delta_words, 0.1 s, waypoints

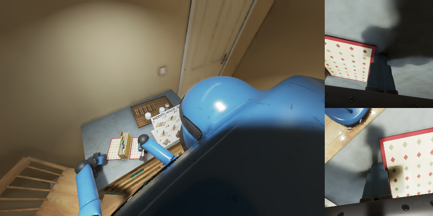R -132 889 284, -5 100 0, -100 -5 -4, 0. L -448 884 246, 2 87 50, -100 5 -4, 0. Base. Head -50 50. Camera 901, 0 77 64, 100 0 0

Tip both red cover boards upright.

R left 5 away 1 tipaway 0 L right 3 tipaway 0 open 1 B500501500 E502500
